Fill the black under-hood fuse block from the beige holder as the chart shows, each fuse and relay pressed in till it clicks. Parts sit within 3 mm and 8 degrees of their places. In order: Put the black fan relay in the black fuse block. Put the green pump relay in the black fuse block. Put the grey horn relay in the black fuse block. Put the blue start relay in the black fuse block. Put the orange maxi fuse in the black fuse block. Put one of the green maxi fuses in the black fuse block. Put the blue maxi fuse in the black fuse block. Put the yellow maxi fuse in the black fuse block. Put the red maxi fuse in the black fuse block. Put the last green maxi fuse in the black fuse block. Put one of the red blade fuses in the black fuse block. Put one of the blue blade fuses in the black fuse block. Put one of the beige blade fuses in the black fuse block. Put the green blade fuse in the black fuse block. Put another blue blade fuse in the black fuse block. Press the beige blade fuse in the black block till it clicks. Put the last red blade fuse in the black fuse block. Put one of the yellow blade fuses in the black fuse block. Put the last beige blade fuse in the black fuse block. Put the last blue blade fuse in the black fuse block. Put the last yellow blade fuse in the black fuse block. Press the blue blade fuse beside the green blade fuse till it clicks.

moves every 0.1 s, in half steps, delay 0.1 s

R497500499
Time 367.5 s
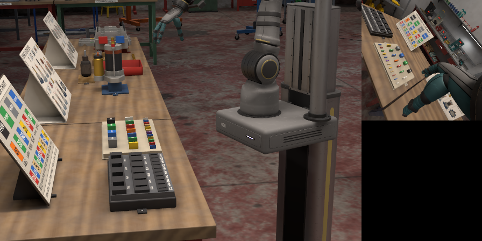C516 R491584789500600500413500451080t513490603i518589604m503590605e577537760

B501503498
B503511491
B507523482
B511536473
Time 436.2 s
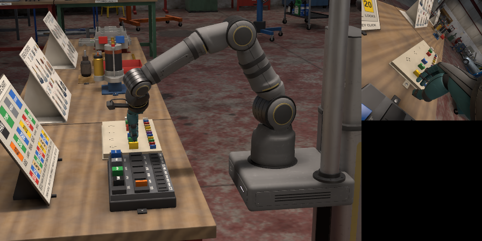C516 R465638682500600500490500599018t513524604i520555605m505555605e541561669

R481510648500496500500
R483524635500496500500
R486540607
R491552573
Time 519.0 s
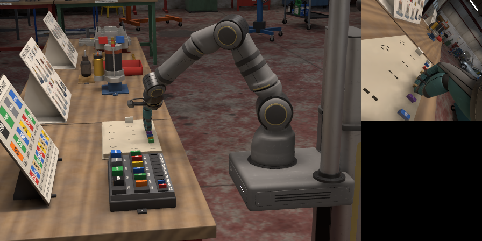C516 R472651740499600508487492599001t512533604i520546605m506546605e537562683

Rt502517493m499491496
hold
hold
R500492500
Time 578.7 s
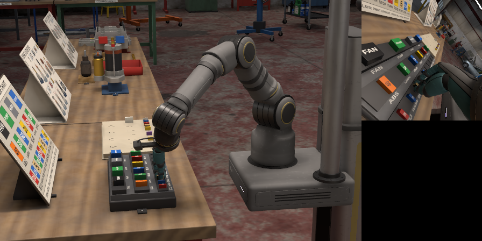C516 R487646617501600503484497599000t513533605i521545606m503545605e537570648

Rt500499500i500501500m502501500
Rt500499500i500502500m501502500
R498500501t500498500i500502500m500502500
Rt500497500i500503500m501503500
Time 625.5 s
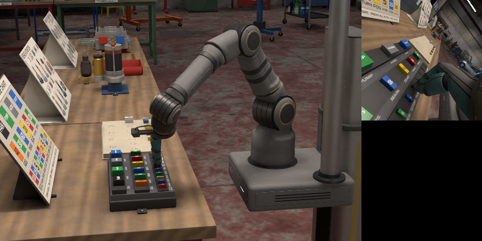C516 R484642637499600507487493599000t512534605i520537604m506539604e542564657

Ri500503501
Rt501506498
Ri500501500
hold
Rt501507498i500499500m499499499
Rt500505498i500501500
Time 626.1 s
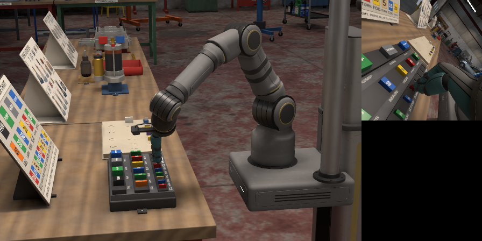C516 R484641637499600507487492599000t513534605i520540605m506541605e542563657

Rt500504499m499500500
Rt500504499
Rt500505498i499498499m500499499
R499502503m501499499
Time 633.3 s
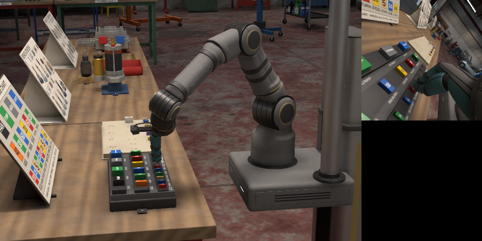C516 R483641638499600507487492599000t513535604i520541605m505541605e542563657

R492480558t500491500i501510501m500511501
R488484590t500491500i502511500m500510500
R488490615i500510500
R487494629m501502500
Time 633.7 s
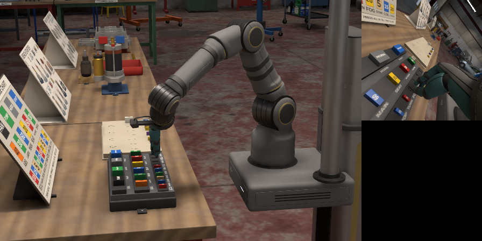C516 R483638645499600507487492599008t513528604i521547607m505550605e545561661

R487496638t500499500i499503499
R485498639
R484500642
R484500642
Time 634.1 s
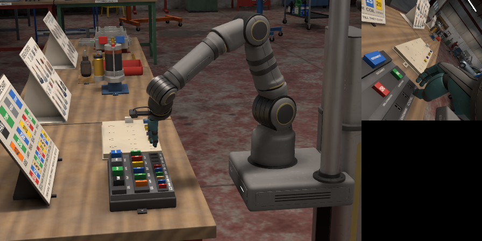C516 R481637665499600507487493599014t512526604i520553605m506553605e550557668

R484500642
R486500641
R485498639
R485500639
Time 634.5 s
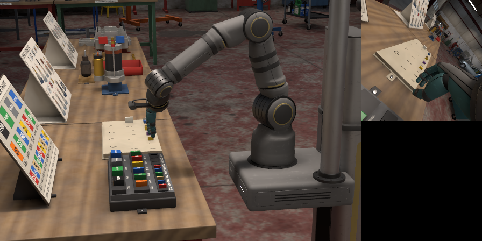C516 R478637686499600507487493599014t512525604i520553605m506552605e552556673

R485504639
R487520634
R487538622
R490556593
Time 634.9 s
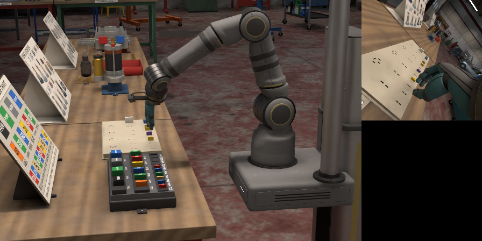C516 R476638707499600507487493599014t512525604i520553605m506552605e552556676

R493564560
R495560530
R499550512
R500534504
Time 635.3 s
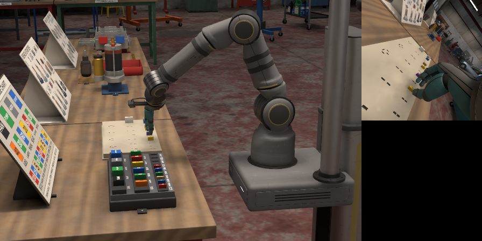C516 R475647719499600507487493599014t512525604i520553605m506552605e545558677

hold
R498510501
hold
hold
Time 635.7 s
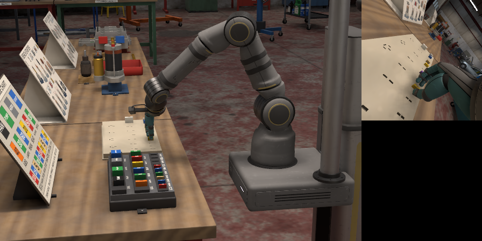C516 R475651719499600507487493599014t512525604i520553605m506552605e543559677

hold
Rt500502500i500498500m500497500
Rt500504500i500496500m500494500
R500498500t500504500i500496500
Rt500504500i500495500m500494499
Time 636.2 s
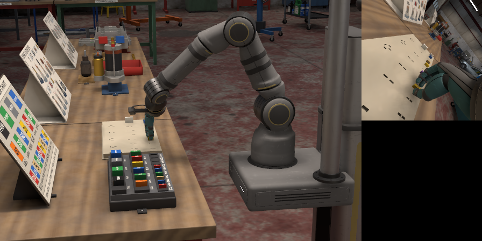C516 R475651719499600507487493599011t512527604i520551605m506550606e543559677

Rt500504500i500495500m500494499
Ri500495500
Rt500499500i500495500m499500500
Rt501506498i499498499m499498499
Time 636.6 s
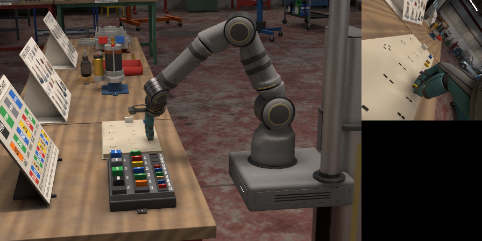C516 R475651719499600507487492599003t513530605i520546606m506544605e543559677

Rt501513495i498496497m499495497
Rt502519493i498494497m499492496
Ri499493497
Rt502516494m499491496
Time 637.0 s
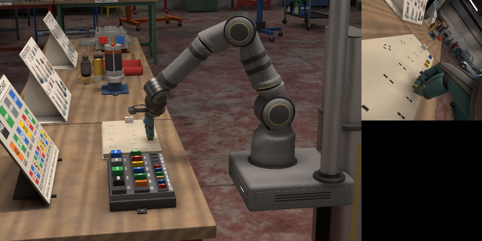C516 R475651719499600507487493599001t513532604i519545605m505544605e543559677

Rt502515494m500491495
hold
hold
R500492500
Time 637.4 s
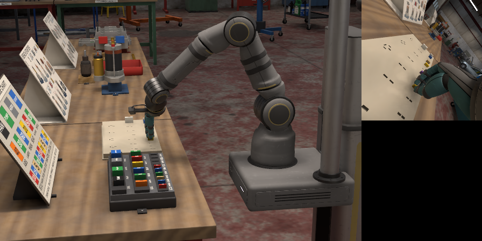C516 R475651719499600507487493599000t513532604i521545605m506544605e543559677

R500480500
R499460494
R501442484500498500500
R504434452
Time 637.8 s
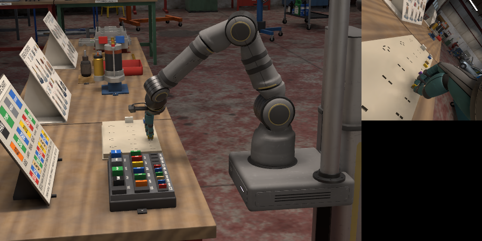C516 R475649719499600507487492599000t513532604i521545605m507544605e544558677

R508434421
R513452387500498500500
R514470364499496498500
R517488351
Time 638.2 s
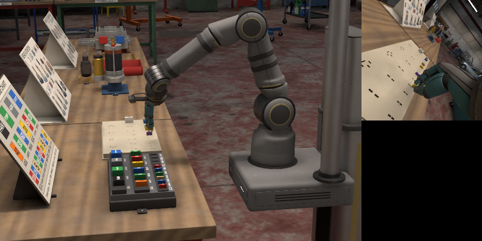C516 R476639709498600508486492599000t513532604i521545605m507544605e551556677

R516496347499496498500
R516500347
R516500347500498500500
R516500347500498500500
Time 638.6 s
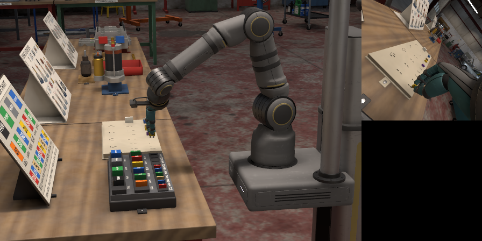C516 R478638687498600507484492598000t513532604i521545605m507544605e553556673

R516500347500496500500
R516502349
R516504358499496498500
R514510380
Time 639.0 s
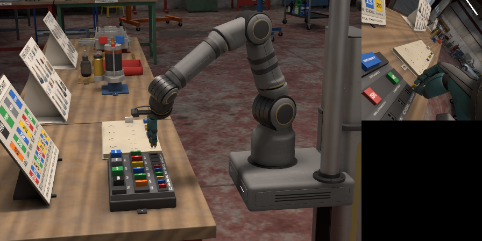C516 R481638663498600508482492598000t513532604i521545605m507544605e550557668

R512518403
R509524439
R503528467
R501522488
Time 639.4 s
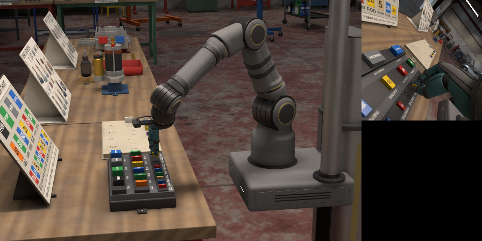C516 R482640647499600508481492598000t513532604i521545605m507544605e546560661

R499516498
hold
hold
hold
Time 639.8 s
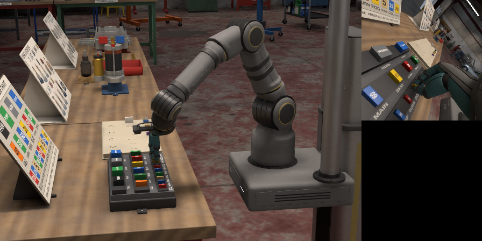C516 R483643645499600507481492598000t513532604i521545605m507544605e544561660

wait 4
R499502503495498496500
R497502504491496491500
R497506504
R497506504495498494500
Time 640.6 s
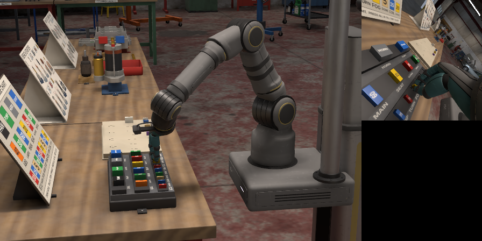C516 R483643645500600506480494598000t513532604i521545605m507544605e544561660

R499506503
hold
R501504502499500498500
hold
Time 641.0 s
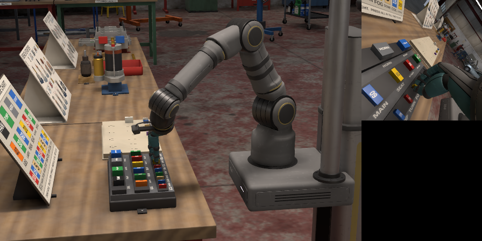C516 R483644645503600504479497598000t514532604i521545605m507544605e544561661

hold
hold
R500504500t501519492i497491496m497490494
R500508500m497489494
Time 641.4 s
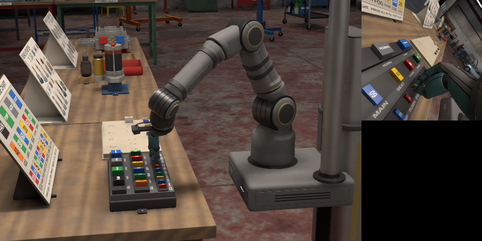C516 R483644645503600503479498598000t514532604i521545605m507544605e544561661

R500512500t501520491
R501516502
R501518502i498491496
R501520502
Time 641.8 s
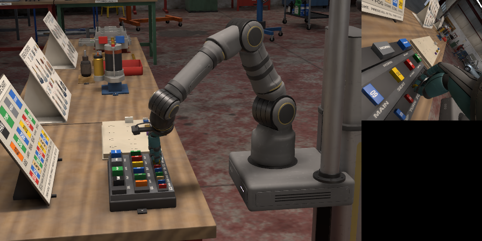C516 R483645645503600503479497598000t512532604i520545605m502543605e544561661

R500518500
hold
hold
hold
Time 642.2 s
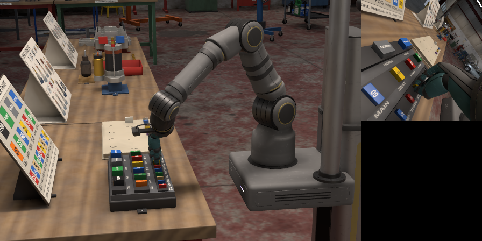C516 R483645645503600503479497598000t512532604i519545605m502543604e544561661

R501510502
Rt501519492i498490496m502489494
hold
hold
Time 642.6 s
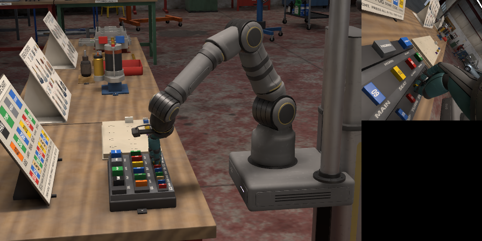C516 R483646645503600503479498598000t513532604i520545605m503544605e543561660

R500502500t499519492m498490495
R498496501
R498494501
hold
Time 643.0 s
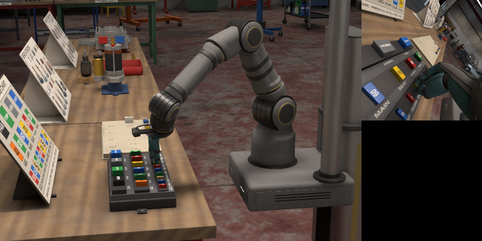C516 R483646645503600503480498598000t513532604i520545605m505544605e544561661

hold
Rm499489493
hold
hold
R500498500t500510496i499495498m498494497
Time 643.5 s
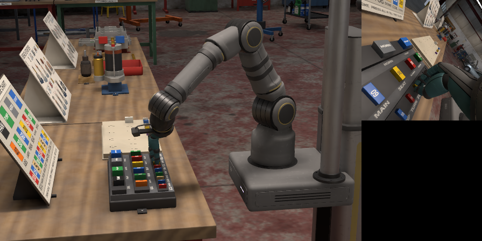C516 R483646645503600503480497598000t512532604i520545605m507544605e544561661

Rt500501500i500501500m499500500
Rt500499500m499501500
R500496500t500499500i500502500m499502500
R501492502t500499500i500502500m500502500
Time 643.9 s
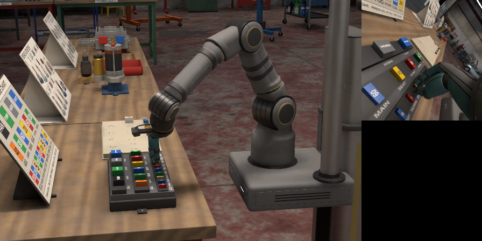C516 R483645645503600503479497598003t513530604i520546605m507545605e544561661

R500486504t500498500i500503500m500503500
R498480517t500495500i500505500m499507500
R495474534t500497500
R492476565501502502500m499504500
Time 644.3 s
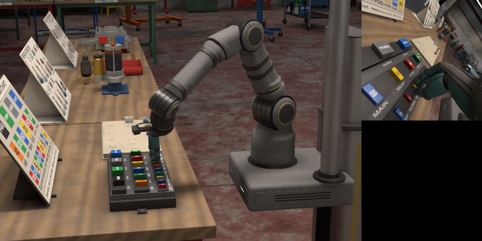C516 R483644645503600503479497598008t513528604i520549605m506549605e544561661

R489482594
R485490621
R483494640501502502500
R482498650
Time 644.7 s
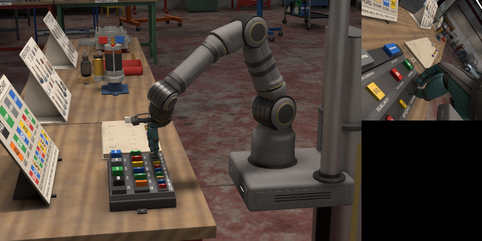C516 R481641657503600503480497598014t513526604i520552605m505553605e548558666

R483498656501504502500
R481500657
R481498657501504502500
R481500657
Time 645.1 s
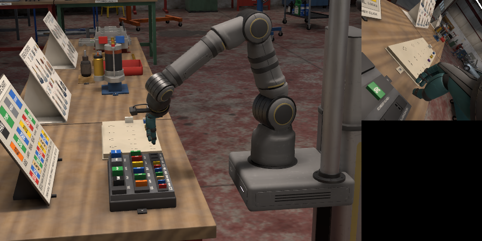C516 R479641680502600504482497598014t513526604i520552605m505553605e551556672

R481498657502502504500
R484500658504502503500
R482500659504504503500
R481500657
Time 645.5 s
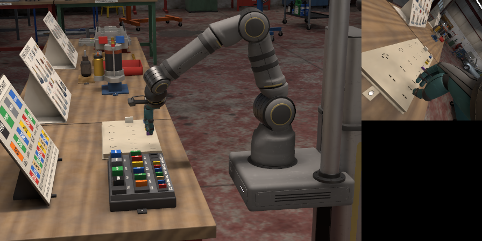C516 R476640704501600504483496598014t513526604i520552605m505553605e551556676

R481500657
R481500657501502502500
R483500656502502504500
R482508650e450524542
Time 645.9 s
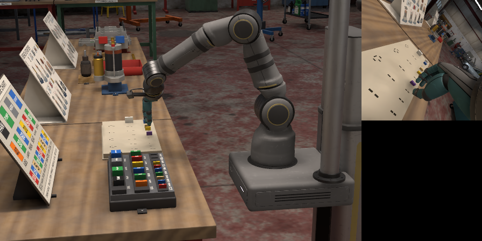C516 R473641727501600505485496599014t513526604i520552605m505553605e546558679

R484520637502502504500e447530546
R486538607e449530540
R491552573501502502500e452530530
R494554539e464524517
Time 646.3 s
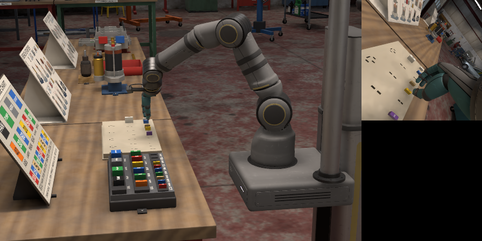C516 R471643749500600505486495599014t513526604i520552605m505553605e538562686

R496546518
R498532505
hold
R500508500
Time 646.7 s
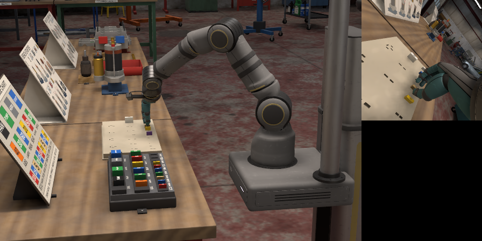C516 R470650754499600505487495599014t513526604i520552605m505553605e533565688

R500504500
hold
hold
hold
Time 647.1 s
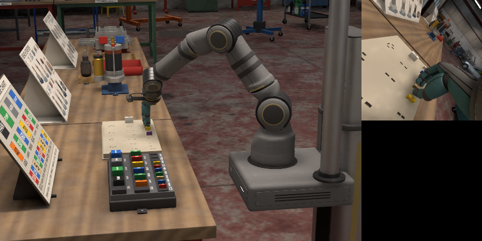C516 R470651754499600505487495599014t513526604i520552605m505553605e533565688

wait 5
Rt500505500i500495500m500495500
hold
Ri500495500m500494500
Rt500504500i500495500m500494500
Rt500504500i500495500m500494500
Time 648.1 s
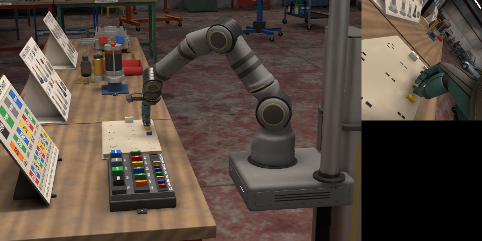C516 R470651754499600505487495599005t513530604i520548605m505548606e533565688

Rt500501500m500499499
Rt501507497i499497498m500497497
Rt501514494i498495497m499495496
Rt502518492i498494496m499492496
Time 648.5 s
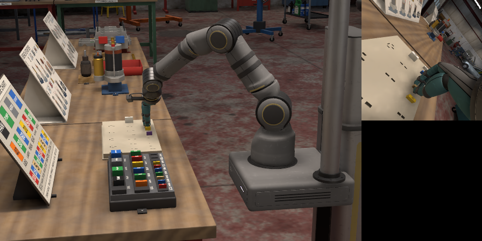C516 R470651754499600505487495599002t513530605i520545606m506546605e533565688

Ri498493497
Rt502516494i498492497
Rt502515494
hold
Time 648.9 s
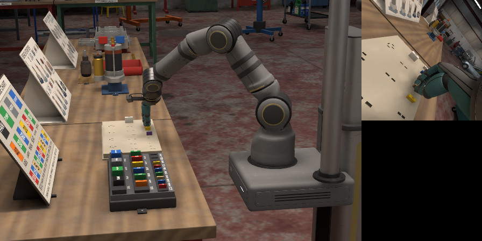C516 R470651754499600505487495599000t513533604i520546605m505546605e533565688

hold
R500490500
R501480497
R501458493
R501442481
